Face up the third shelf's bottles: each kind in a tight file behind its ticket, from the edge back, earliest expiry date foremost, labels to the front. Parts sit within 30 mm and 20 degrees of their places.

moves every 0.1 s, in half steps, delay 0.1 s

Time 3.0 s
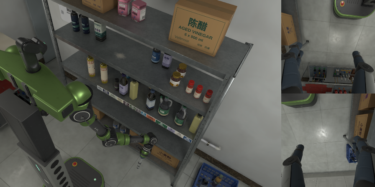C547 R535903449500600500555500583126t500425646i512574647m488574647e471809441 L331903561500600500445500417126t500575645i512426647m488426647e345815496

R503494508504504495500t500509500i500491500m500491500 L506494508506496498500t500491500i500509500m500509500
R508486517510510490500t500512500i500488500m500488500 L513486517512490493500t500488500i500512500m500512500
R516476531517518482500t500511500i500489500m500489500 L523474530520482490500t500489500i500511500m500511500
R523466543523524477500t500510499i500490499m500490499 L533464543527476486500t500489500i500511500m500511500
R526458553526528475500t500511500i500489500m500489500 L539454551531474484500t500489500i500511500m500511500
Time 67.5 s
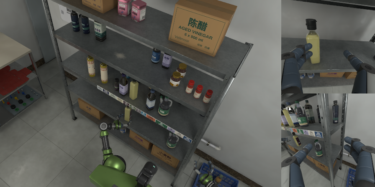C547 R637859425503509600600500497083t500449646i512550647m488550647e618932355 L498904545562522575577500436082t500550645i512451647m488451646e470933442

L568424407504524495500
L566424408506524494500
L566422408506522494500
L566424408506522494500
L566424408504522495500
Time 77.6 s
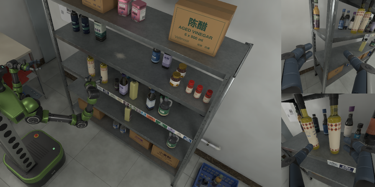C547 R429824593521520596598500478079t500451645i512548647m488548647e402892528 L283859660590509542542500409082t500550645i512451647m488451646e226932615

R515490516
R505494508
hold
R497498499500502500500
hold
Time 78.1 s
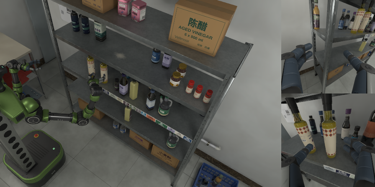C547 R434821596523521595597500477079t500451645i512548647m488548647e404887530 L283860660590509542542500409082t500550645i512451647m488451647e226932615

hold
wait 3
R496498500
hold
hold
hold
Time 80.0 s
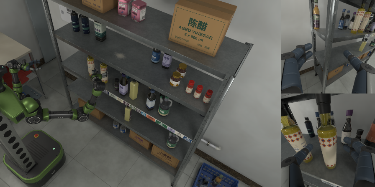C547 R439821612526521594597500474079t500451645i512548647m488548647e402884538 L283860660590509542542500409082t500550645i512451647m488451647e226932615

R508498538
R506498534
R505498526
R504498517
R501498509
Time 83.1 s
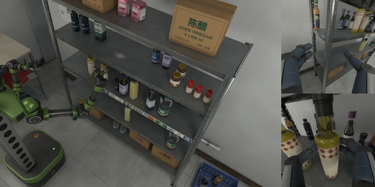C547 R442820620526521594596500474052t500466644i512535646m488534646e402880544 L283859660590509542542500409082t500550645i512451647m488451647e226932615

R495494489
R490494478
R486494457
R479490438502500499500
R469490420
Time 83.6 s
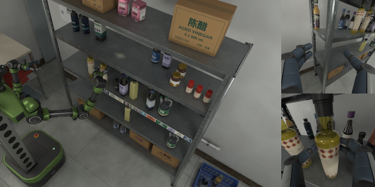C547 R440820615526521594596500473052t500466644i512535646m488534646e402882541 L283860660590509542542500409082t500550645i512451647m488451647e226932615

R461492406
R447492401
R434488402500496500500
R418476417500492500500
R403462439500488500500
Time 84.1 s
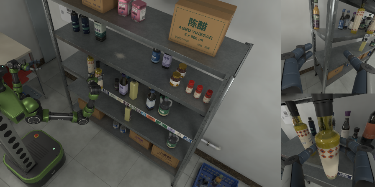C547 R431818597525520595597500474052t500466644i512535646m488534646e403887532 L283859660590509542542500409082t500550645i512451647m488451647e226932615

R390450462500484500500
R380442477500480500500
R376438485500478500500
R375438488502478499500
R375438488502478499500
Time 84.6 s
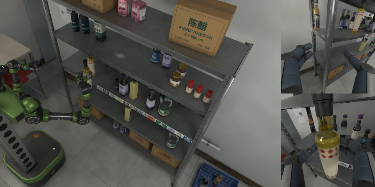C547 R408809589514521597599500486052t500466644i512535646m488534646e406883529 L283860660590509542542500409082t500550645i512451647m488451647e226932615

R375438488502478499500
R375438488500478500500
R375438488500478500500
R377438487501478502500
R377438487501478502500
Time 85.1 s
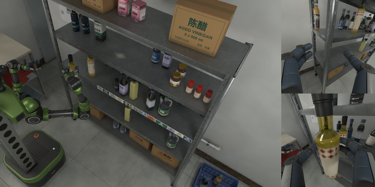C547 R381796587498521598600500502052t500466644i512535646m488534646e408871534 L283860660590509542542500409082t500550645i512451647m488451646e226932615

R377438487503478501500
R377440487502478499500
R377440487502478499500
R377440487500478500500
R377440487500478500500
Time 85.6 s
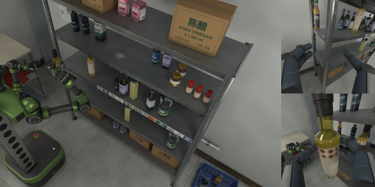C547 R353783585481521596598500519052t500466644i512535646m488534646e407852545 L283860660590509542542500409082t500550645i512451647m488451647e226932615

R377438487501478502500
R377440487503478501500
R377440487503478501500
R377440487502478499500
R379440486500478500500
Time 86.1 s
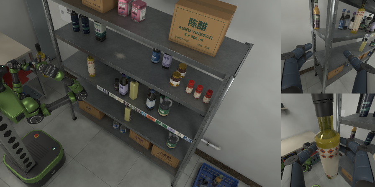C547 R326771582466520592594500534052t500466644i512535646m488534646e397834560 L283860660590509542542500409082t500550645i512451647m488451647e226932615

R379440486500478500500
R379440486501480502500
R383442485503480501500
R391446487503482501500
R414456489503484501500
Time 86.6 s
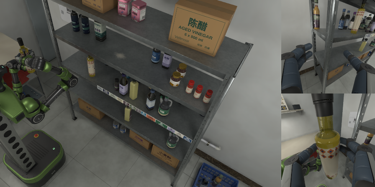C547 R303760580454521586588500547052t500466644i512535646m488534646e377820577 L283860660590509542542500409082t500550645i512451647m488451646e226932615

R439468490501488502500
R468480492
R488490493500498500500
Rt500538486i500466489m500467488
hold
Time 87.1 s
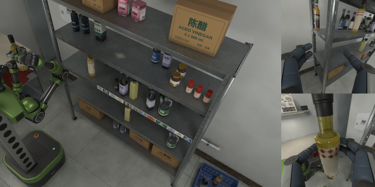C547 R293755579448521583585500553052t500466644i512535646m488534646e359814586 L283860660590509542542500409082t500550645i512451647m488451647e226932615

hold
hold
hold
hold
R503498493
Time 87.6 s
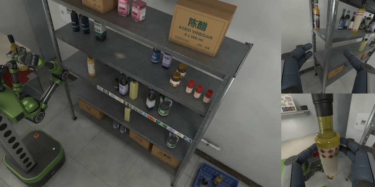C547 R293755579449521583585500553052t500466644i512535646m488533646e358813586 L283860660590509542542500409082t500550645i512451647m488451647e226932615

hold
hold
hold
hold
R510506505501504502500
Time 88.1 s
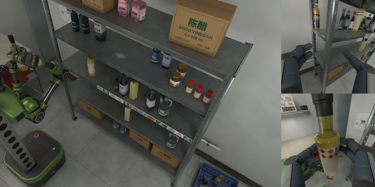C547 R293755579449521583585500553052t500466644i512535646m488533646e359813586 L283860660590509542542500409082t500550645i512451647m488451646e226932615

R525516513501508502500
R549536528501514502500
R569552541500520500500
R586566552502524499500
R592572557500528500500
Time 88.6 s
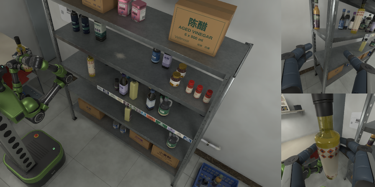C547 R301762585456520587589500545052t500466644i512535646m488533646e366820585 L283860660590509542542500409082t500550645i512451647m488451647e226932615

R595574558500528500500
R592576557500528500500
R594576556500528500500
R593576559500530500500
R594574561500530500500
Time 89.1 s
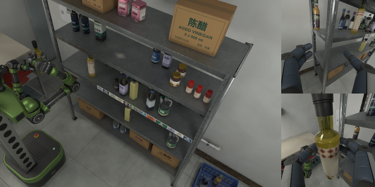C547 R322779598475520595597500526052t500466644i512535646m488533646e378841582 L283860660590509542542500409082t500550645i512451647m488451646e226932615

R593574559499530498500
R593574559499528498500
R593574559500528500500
R593574559500530500500
R593574559500530500500
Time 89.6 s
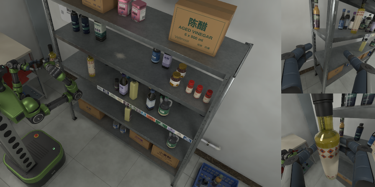C547 R343796612495520598600500505052t500466644i512535646m488533646e381863579 L283860660590509542542500409082t500550645i512451647m488451646e226932615

R593574559500530500500
R593574559500528500500
R589572557502528499500
R583566554502526499500
R566552543500522500500
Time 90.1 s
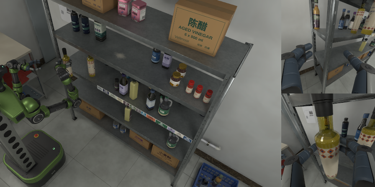C547 R364813625516520597599500484052t500466644i512535646m488533646e378885574 L283860660590509542542500409082t500550645i512451647m488451646e226932615

R547536529500516500500
R523516514
hold
hold
R498494497
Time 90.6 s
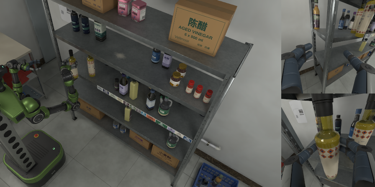C547 R372820631525521595597500475052t500466644i512535646m488533646e374894572 L283860660590509542542500409082t500550645i512451647m488451646e226932615

Rt500537487
hold
hold
R498494497
R498492497
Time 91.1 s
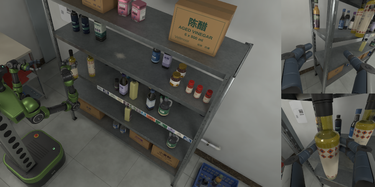C547 R372819631525521595597500475052t500465644i512534646m488533646e374894572 L283860660590509542542500409082t500550645i512451647m488451647e226932615

hold
hold
hold
R502496511
R506496527
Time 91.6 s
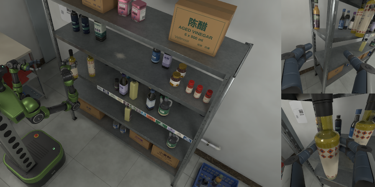C547 R372819631525520595597500475052t500465644i512534646m488533646e374893572 L283860660590509542542500409082t500550645i512451647m488451646e226932615

R514496555
R518496576
R523496587
R521496587
R520496575
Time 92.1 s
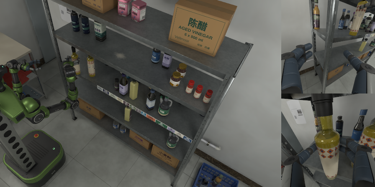C547 R376819645524521595597500475052t500465644i512534646m488533646e371892575 L283860660590509542542500409082t500550645i512451647m488451647e226932615

R517496563
R513496549
R509500539
R506502527
R504504514
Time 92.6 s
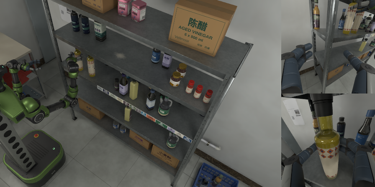C547 R379820658524521595597500475052t500465644i512534646m488533646e368890579 L283860660590509542542500409082t500550645i512451647m488451646e226932615

R502502503
R499502498
hold
R498500497t500529492i500474492m500475492
Rt500510498i500491498m500491498
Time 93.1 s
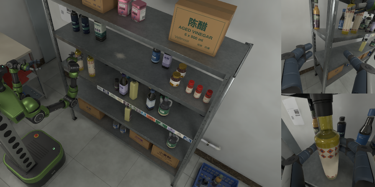C547 R379821660525520595597500475052t500465644i512534646m488533646e367891579 L283860660590509542542500409082t500550645i512451647m488451646e226932615

Rt500499500i500501500m500501500
Rt500498500i500502500m500502500
Rt500497500i500503500m500503500
Rt500497500i500504500m500504500
Rt500490500i500510500m500511500
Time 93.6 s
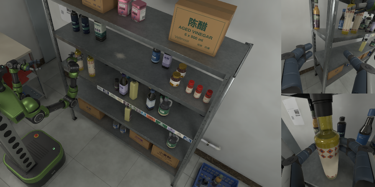C547 R379821660525520595597500475059t500461644i512538646m488537646e367891579 L283860660590509542542500409082t500550645i512451647m488451647e226932615

Rt500489501
Rt500494501i500506500m500507500
R501498497
hold
hold
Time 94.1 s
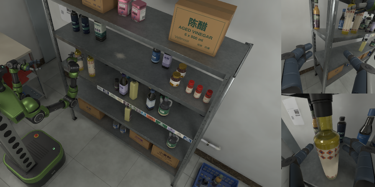C547 R379821660525520595597500475076t500452645i512545646m488545646e367891579 L283860660590509542542500409082t500550645i512451647m488451646e226932615

hold
hold
R501500497
hold
hold
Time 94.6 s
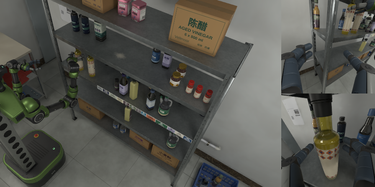C547 R379821660525520595597500475076t500453645i512545646m488545646e367891579 L283860660590509542542500409082t500550645i512451647m488451646e226932615

R498498489
R496498479
R490498459
R485498440
R479498420
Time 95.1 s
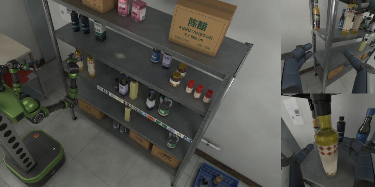C547 R378821656525520595597500475076t500453645i512545646m488545646e368892578 L283860660590509542542500409082t500550645i512451647m488451646e226932615

R476498408497502499500
R475498399499504498500
R476498401500508500500
R484500417504516500500
R492500441506526498500t500498500i500503500m500502500
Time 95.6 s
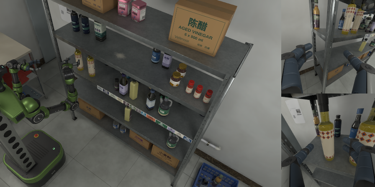C547 R374821636528520594596500472076t500453645i512545646m488546646e371895574 L283860660590509542542500409082t500550645i512451647m488451647e226932615

R500500464507536496500
R503498479507542496500i500502500
R507498486507544496500
R508498487509546496500
R508498487508546495500
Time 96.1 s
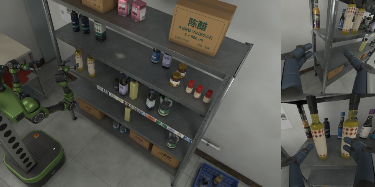C547 R375821630552514584585499447079t500451645i512548646m488547646e364898576 L283860660590509542542500409082t500550645i512451647m488451647e226932615

R508498487508546495500
R508500487507544493500
R510500486507546493500
R510500486506546491500
R511498488506546491500
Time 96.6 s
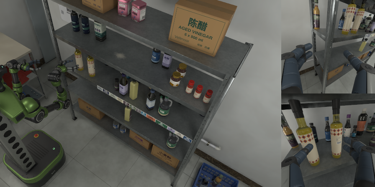C547 R377821627577507563563500423080t500451645i512548646m488547646e349902581 L283860660590509542542500409082t500550645i512451647m488451647e226932615

R513500491505542492500
R519498497505538492500
R530500506503528493500
R539500515502520496500
R538500518
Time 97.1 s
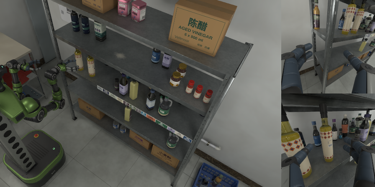C547 R382821627592501540540499408080t500451645i512548646m488547646e336906583 L282860660590509542542500409082t500550645i512451647m488451647e226932615

R530498514
R517498508
R508498502
hold
hold
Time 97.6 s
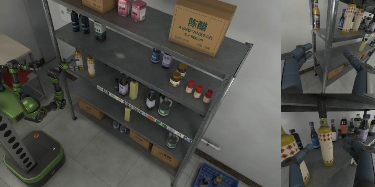C547 R387821629593501537537500407080t500451645i512548646m488547646e339906582 L283860660590509542542500409082t500550645i512451647m488451647e226932615

R508498502
R517498508
R531498518
R541500526
R551500531
R554500532
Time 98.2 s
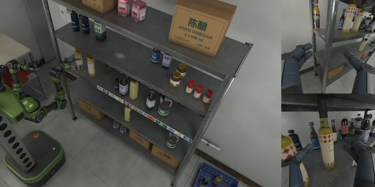C547 R391821632593501537537500407080t500451645i512548646m488547646e342905582 L283860660590509542542500409082t500550645i512451647m488451646e226932615

R552498528
R547498522
R544498517502498499500
R542498513
R539498513
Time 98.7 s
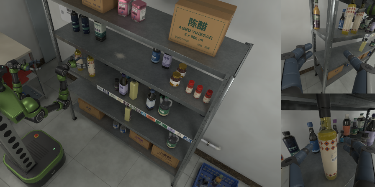C547 R402821639593500537537500407080t500451645i512548646m488547646e349903580 L283860660590509542542500409082t500550645i512451647m488451646e226932615

R535498510
R527498509
R519500504
R510498501
R504500500
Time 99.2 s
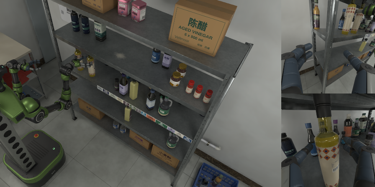C547 R409821641593500538538500407080t500451645i512548646m488547646e353902580 L283860660590509542542500409082t500550645i512451647m488451647e226932615

hold
Rt500504500i500495500m500495500
Rt500505500m500494500
Rt500505500i500495500
Rt500505500i500495500m500495500
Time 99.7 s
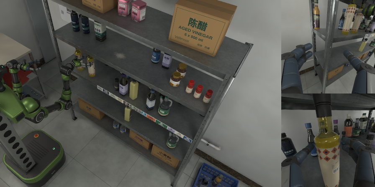C547 R409821642593500538538500407072t500454645i512544646m488543646e353902580 L283860660590509542542500409082t500550645i512451647m488451647e226932615

Rt500505500i500495500m500495500
Rt500505500i500495500m500495500
Rt500505500i500495500m500495500
Rt500505500i500495500m500495500
Rt500505500i500495500m500495500
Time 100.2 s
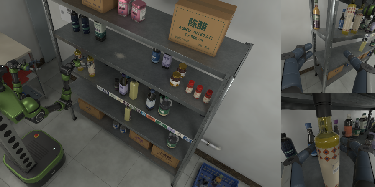C547 R409821642593500538538500407059t500461645i512538646m488537646e353902580 L283860660590509542542500409082t500550645i512451647m488451647e226932615

Rt500499500i500495500m500495500
Rt500499500i500495500m500501500
Rt500515497i500490498m500490498
R501498497t500532491i500480495m500479495
Rt500543483i500470491m500469491
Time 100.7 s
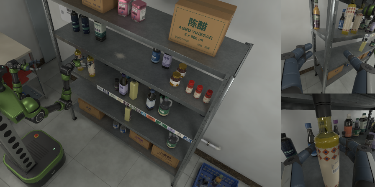C547 R409821642593500538538500407054t500463645i512534646m488534646e353902580 L283860660590509542542500409082t500550645i512451647m488451646e226932615

Rt500540484m500469491
R500494496t500540484i500468490m500467490
R500492496
R500488496
R500486496
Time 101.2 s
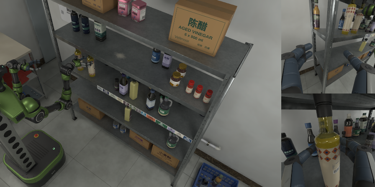C547 R409821642593500538538500407052t500465644i512534646m488534646e353902580 L283860660590509542542500409082t500550645i512451647m488451647e226932615

hold
R498488497
hold
R498492497
hold
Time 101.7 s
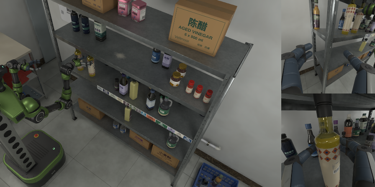C547 R409819642593500538538500407052t500465644i512534646m488534646e353901580 L283860660590509542542500409082t500550645i512451647m488451647e226932615

R497494495
R490492492
R480492487
R459494481
R440494474
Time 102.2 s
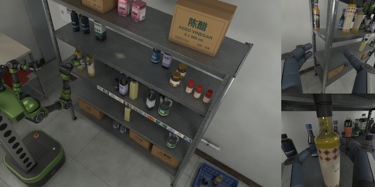C547 R407819640593500538538500407052t500465644i512534646m488534646e352901581 L283860660590509542542500409082t500550645i512451647m488451647e226932615

R418494465
R403494458
R393494453
R390494448500498500500
R406486444499492498500
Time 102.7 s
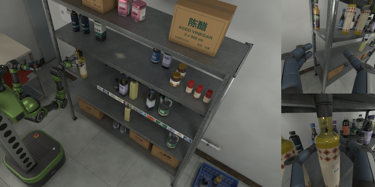C547 R389819633592500538538500408052t500465644i512534646m488534646e342903583 L283860660590509542542500409082t500550645i512451647m488451647e226932615

R432476439500482500500
R469462434500470500500
R498452430503460501500
R513448425502456499500
R513444418502454499500
